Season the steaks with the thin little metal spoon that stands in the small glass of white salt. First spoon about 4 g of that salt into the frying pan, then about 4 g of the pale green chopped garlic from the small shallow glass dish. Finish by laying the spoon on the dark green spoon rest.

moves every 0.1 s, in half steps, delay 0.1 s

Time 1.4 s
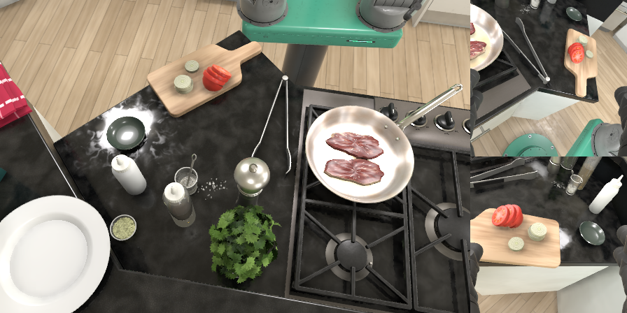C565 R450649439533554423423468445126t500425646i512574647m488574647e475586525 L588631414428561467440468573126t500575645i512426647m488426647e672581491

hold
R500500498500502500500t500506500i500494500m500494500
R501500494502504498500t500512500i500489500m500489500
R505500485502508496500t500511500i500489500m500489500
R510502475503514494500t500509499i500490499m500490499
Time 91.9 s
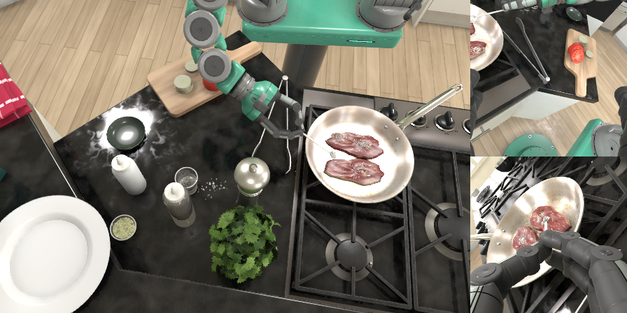C565 R538674348579541455439555442000t500495644i512501644m488503646e515609420 L588631414428561467440468573126t500575645i512426647m488426647e672581491

hold
hold
hold
hold
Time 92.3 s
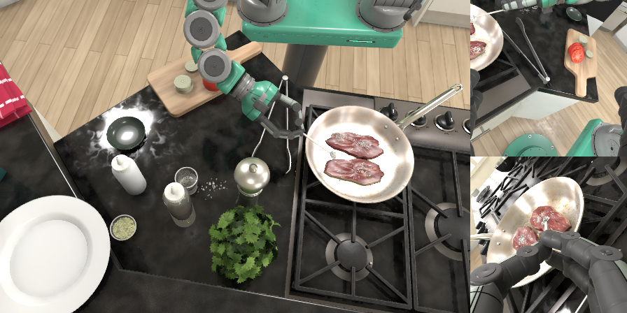C565 R538674348579541455439555442000t500495644i512501644m488503646e515609420 L588631414428561467440468573126t500575645i512426647m488426647e672581491

hold
hold
hold
hold
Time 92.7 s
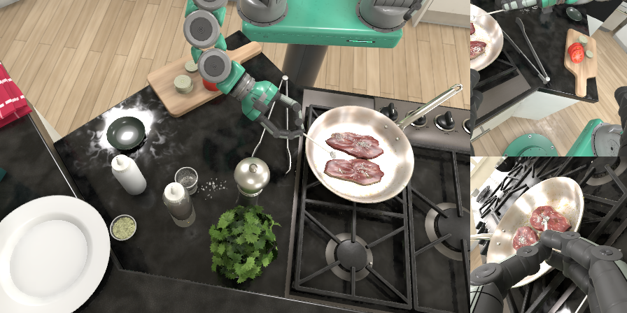C565 R538674348579541455439555442000t500495644i512501644m488503646e515609420 L588631414428561467440468573126t500575645i512426647m488426647e672581491

hold
hold
hold
hold
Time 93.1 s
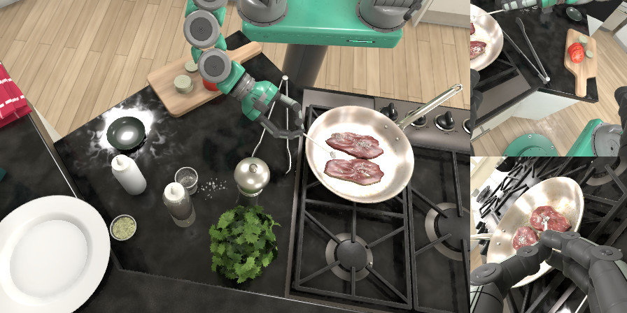C565 R538674348579541455439555442000t500495644i512501644m488503646e515609420 L588631414428561467440468573126t500575645i512426647m488426647e672581491

hold
hold
hold
hold
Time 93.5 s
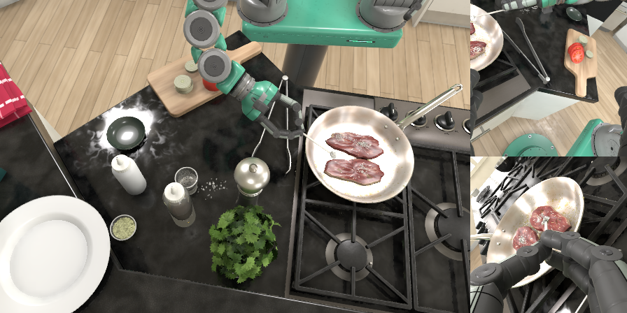C565 R538674348579541455439555442000t500495644i512501644m488503646e515609420 L588631414428561467440468573126t500575645i512426647m488426647e672581491

hold
hold
hold
hold
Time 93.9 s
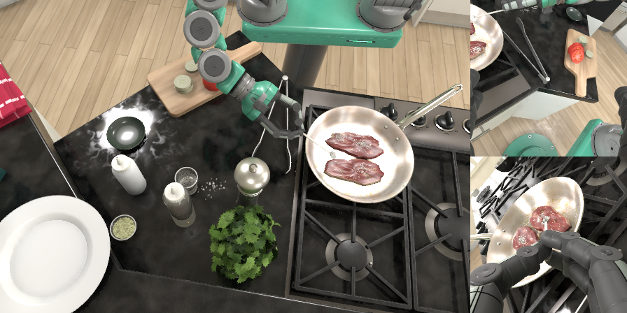C565 R538674348579541455439555442000t500495644i512501644m488503646e515609420 L588631414428561467440468573126t500575645i512426647m488426647e672581491

hold
hold
hold
hold
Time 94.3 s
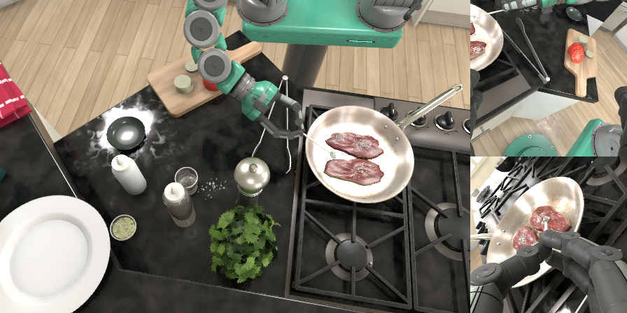C565 R538674348579541455439555442000t500495644i512501644m488503646e515609420 L588631414428561467440468573126t500575645i512426647m488426647e672581491

hold
hold
hold
hold
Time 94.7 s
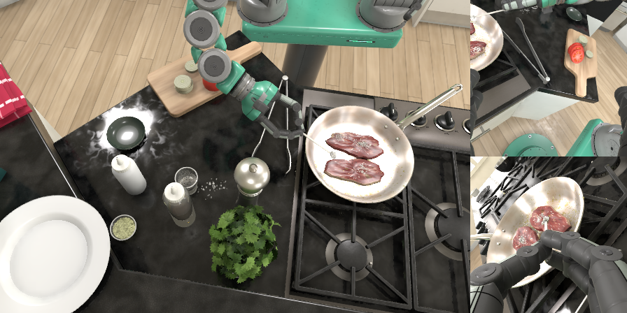C565 R538674348579541455439555442000t500495644i512501644m488503646e515609420 L588631414428561467440468573126t500575645i512426647m488426647e672581491

hold
hold
hold
hold
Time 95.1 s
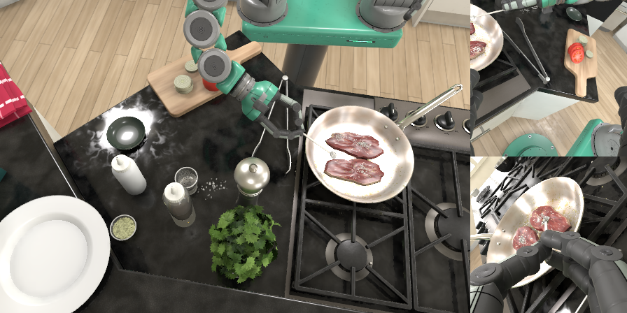C565 R538674348579541455439555442000t500495644i512501644m488503646e515609420 L588631414428561467440468573126t500575645i512426647m488426647e672581491

hold
hold
hold
hold
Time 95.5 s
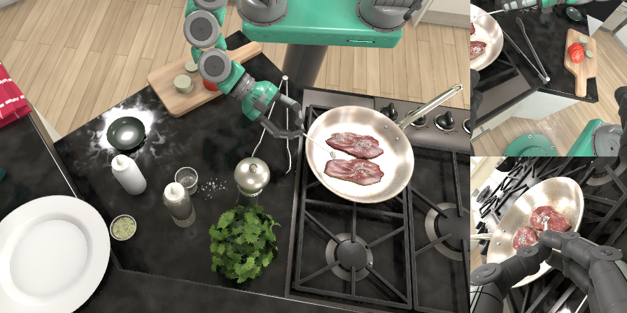C565 R538674348579541455439555442000t500495644i512501644m488503646e515609420 L588631414428561467440468573126t500575645i512426647m488426647e672581491

hold
hold
hold
hold
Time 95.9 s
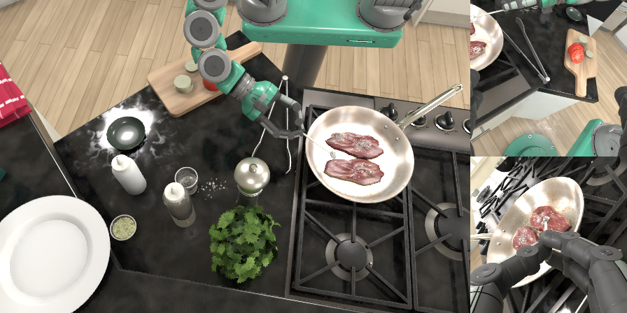C565 R538674348579541455439555442000t500495644i512501644m488503646e515609420 L588631414428561467440468573126t500575645i512426647m488426647e672581491

hold
hold
hold
hold
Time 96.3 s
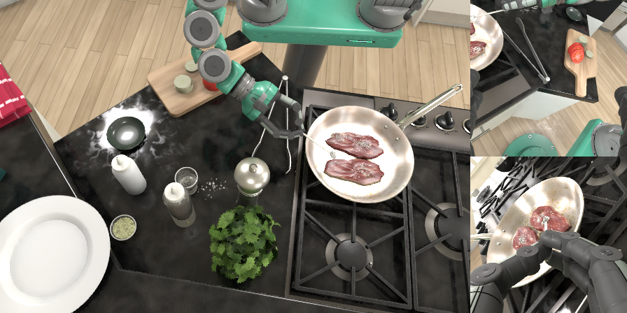C565 R538674348579541455439555442000t500495644i512501644m488503646e515609420 L588631414428561467440468573126t500575645i512426647m488426647e672581491

hold
hold
hold
hold
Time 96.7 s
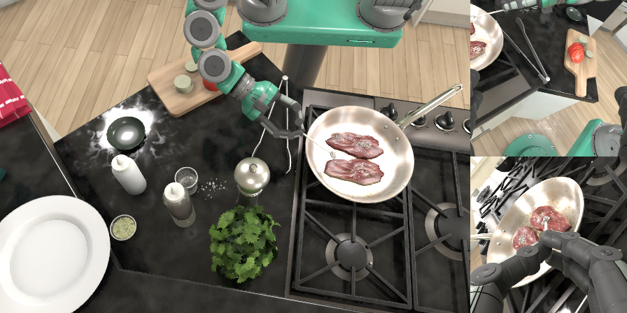C565 R538674348579541455439555442000t500495644i512501644m488503646e515609420 L588631414428561467440468573126t500575645i512426647m488426647e672581491

hold
hold
hold
hold
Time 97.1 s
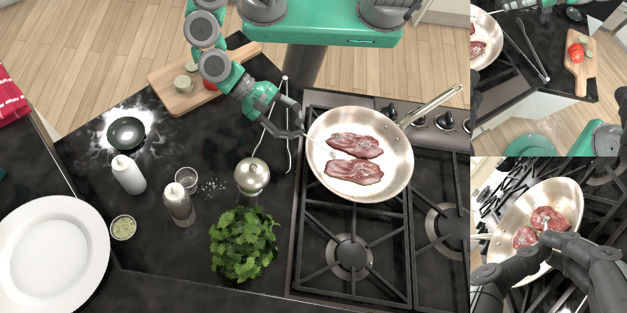C565 R538674348579541455439555442000t500495644i512501644m488503646e515609420 L588631414428561467440468573126t500575645i512426647m488426647e672581491

hold
hold
hold
hold
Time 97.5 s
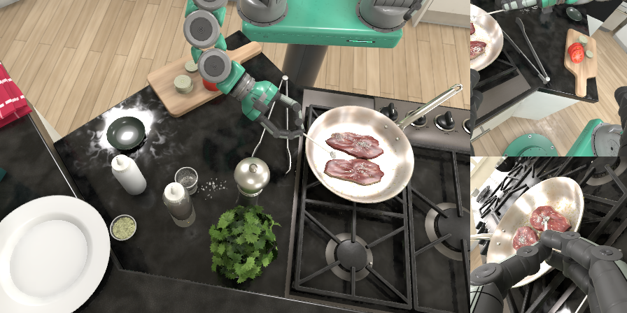C565 R538674348579541455439555442000t500495644i512501644m488503646e515609420 L588631414428561467440468573126t500575645i512426647m488426647e672581491

hold
hold
hold
hold
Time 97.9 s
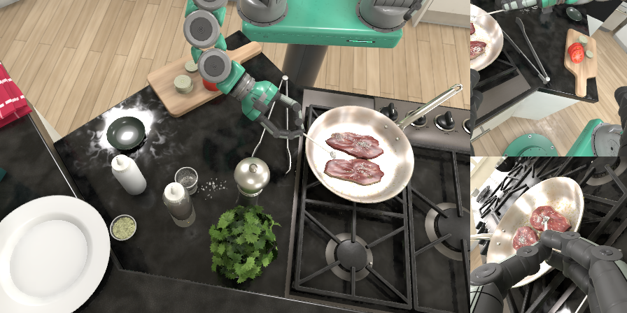C565 R538674348579541455439555442000t500495644i512501644m488503646e515609420 L588631414428561467440468573126t500575645i512426647m488426647e672581491

hold
hold
hold
hold
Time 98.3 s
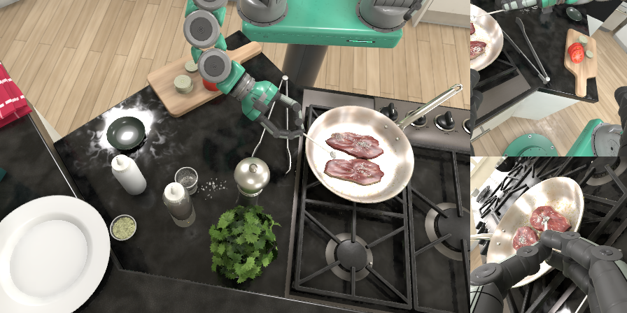C565 R538674348579541455439555442000t500495644i512501644m488503646e515609420 L588631414428561467440468573126t500575645i512426647m488426647e672581491

hold
hold
hold
hold
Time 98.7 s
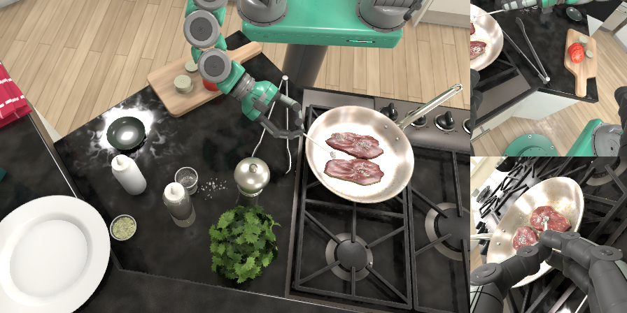C565 R538674348579541455439555442000t500495644i512501644m488503646e515609420 L588631414428561467440468573126t500575645i512426647m488426647e672581491

hold
hold
hold
hold
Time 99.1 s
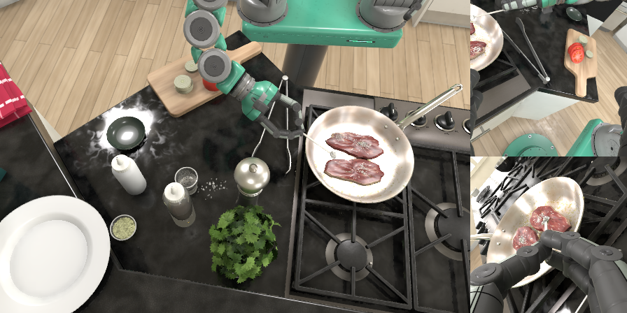C565 R538674348579541455439555442000t500495644i512501644m488503646e515609420 L588631414428561467440468573126t500575645i512426647m488426647e672581491

hold
hold
hold
hold
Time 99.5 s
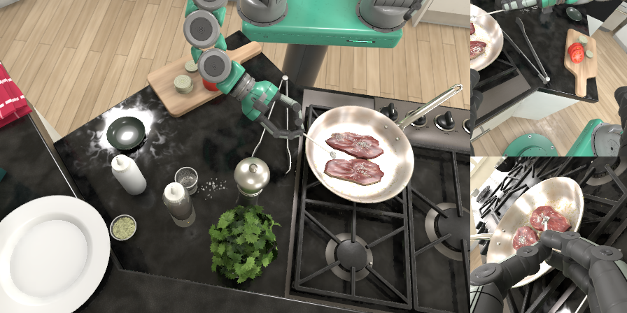C565 R538674348579541455439555442000t500495644i512501644m488503646e515609420 L588631414428561467440468573126t500575645i512426647m488426647e672581491

hold
hold
hold
Rt500511494i500493497m500490495
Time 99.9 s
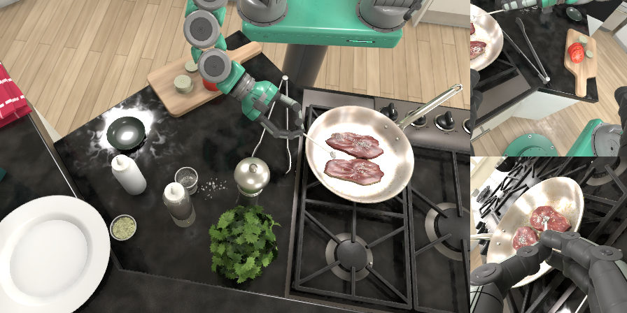C565 R538674348579541455439555442000t500495644i512501644m488503646e515609420 L588631414428561467440468573126t500575645i512426647m488426647e672581491

hold
hold
hold
hold
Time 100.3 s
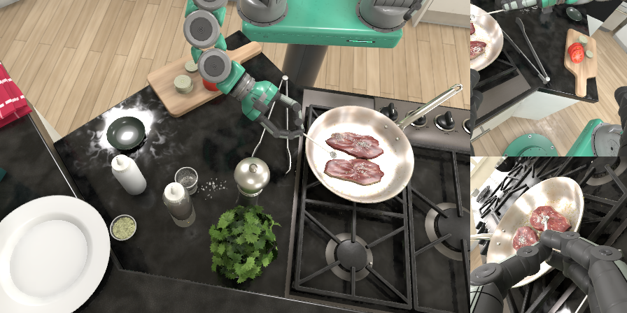C565 R538674348579541455439555442000t500495644i512501644m488503646e515609420 L588631414428561467440468573126t500575645i512426647m488426647e672581491

hold
hold
hold
hold
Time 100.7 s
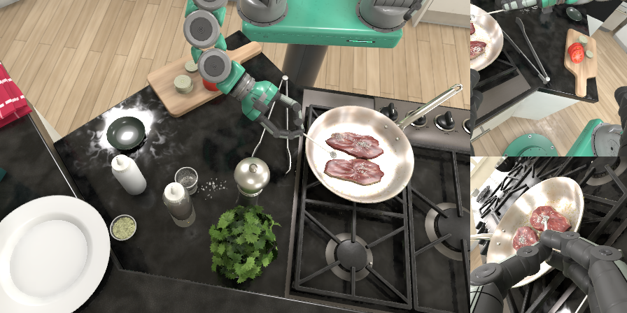C565 R538674348579541455439555442000t500495644i512501644m488503646e515609420 L588631414428561467440468573126t500575645i512426647m488426647e672581491

hold
hold
hold
hold
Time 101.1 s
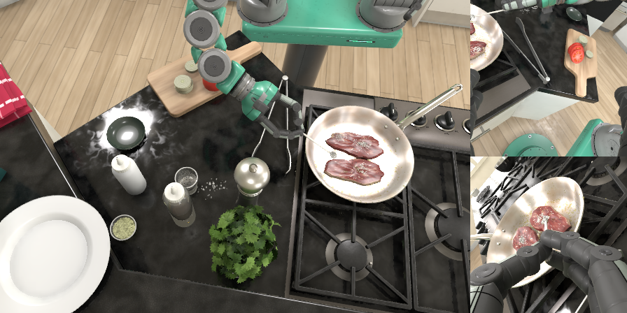C565 R538674348579541455439555442000t500495644i512501644m488503646e515609420 L588631414428561467440468573126t500575645i512426647m488426647e672581491

hold
hold
hold
hold
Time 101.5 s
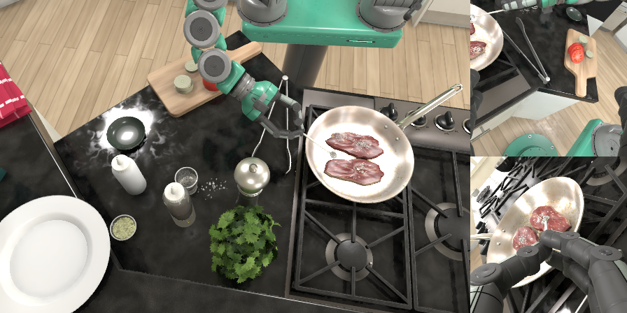C565 R538674348579541455439555442000t500495644i512501644m488503646e515609420 L588631414428561467440468573126t500575645i512426647m488426647e672581491

hold
hold
hold
hold
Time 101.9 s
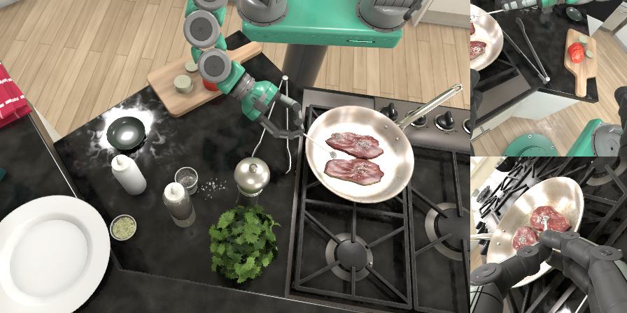C565 R538674348579541455439555442000t500495644i512501644m488503646e515609420 L588631414428561467440468573126t500575645i512426647m488426647e672581491

hold
hold
hold
hold
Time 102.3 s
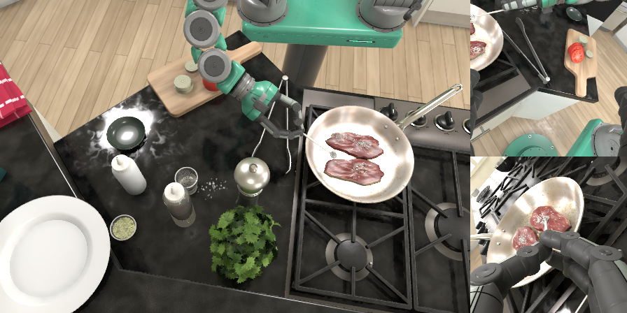C565 R538674348579541455439555442000t500495644i512501644m488503646e515609420 L588631414428561467440468573126t500575645i512426647m488426647e672581491

hold
hold
hold
hold
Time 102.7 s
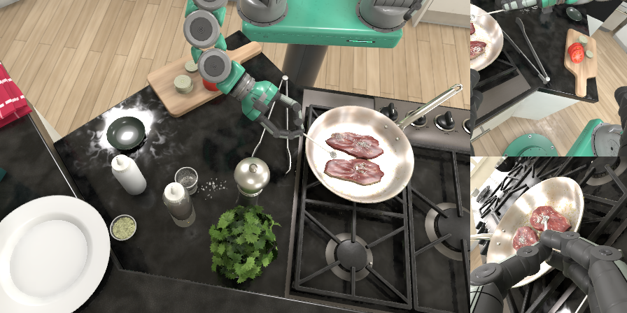C565 R538674348579541455439555442000t500495644i512501644m488503646e515609420 L588631414428561467440468573126t500575645i512426647m488426647e672581491

hold
hold
hold
hold
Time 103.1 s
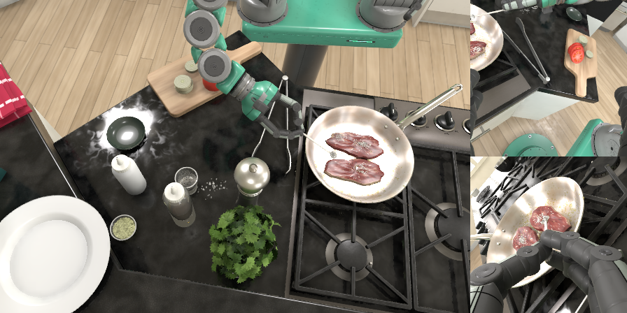C565 R538674348579541455439555442000t500495644i512501644m488503646e515609420 L588631414428561467440468573126t500575645i512426647m488426647e672581491

hold
hold
hold
hold
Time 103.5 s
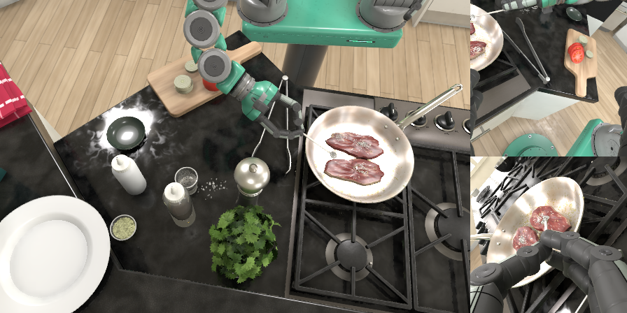C565 R538674348579541455439555442000t500495644i512501644m488503646e515609420 L588631414428561467440468573126t500575645i512426647m488426647e672581491

hold
hold
hold
hold
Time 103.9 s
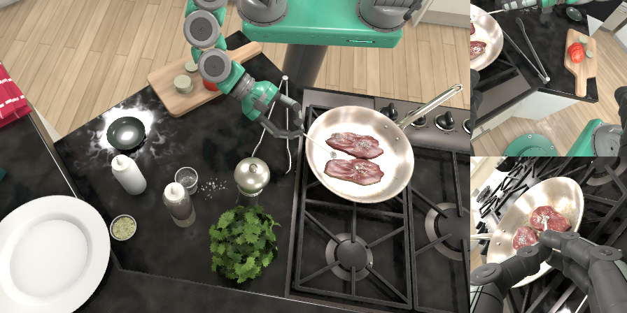C565 R538674348579541455439555442000t500495644i512501644m488503646e515609420 L588631414428561467440468573126t500575645i512426647m488426647e672581491

hold
hold
hold
hold
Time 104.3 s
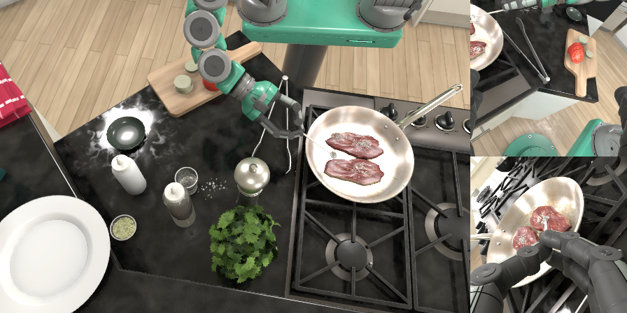C565 R538674348579541455439555442000t500495644i512501644m488503646e515609420 L588631414428561467440468573126t500575645i512426647m488426647e672581491

hold
hold
hold
hold
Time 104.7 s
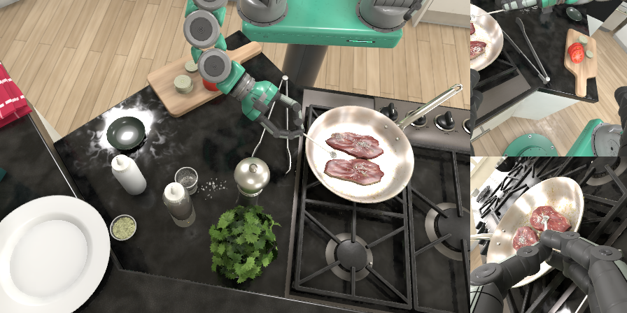C565 R538674348579541455439555442000t500495644i512501644m488503646e515609420 L588631414428561467440468573126t500575645i512426647m488426647e672581491

hold
hold
hold
hold
